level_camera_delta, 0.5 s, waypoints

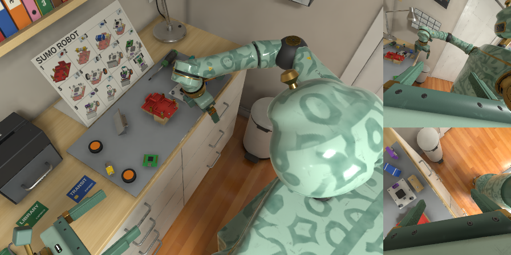R 51 757 617, 29 94 18, 55 -1 -83, 110. L -143 545 182, 71 7 70, 69 -25 -68, 110. Base. Camera 897, 0 82 58, 100 -1 0

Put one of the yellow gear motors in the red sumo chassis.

R500500501499499500500 L500500501500500500500 B546452531
